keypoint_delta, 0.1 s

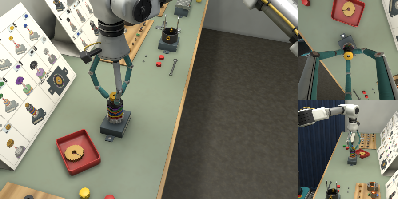R -70 516 559, 0 100 0, -32 0 95, 32, tips 0 -22 199, 20 11 199, -19 11 199. Base. Camera 643, 4 68 73, 100 -5 0

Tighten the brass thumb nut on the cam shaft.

R500500501530501515472501483t500498500i501501500m499501500 B500500500
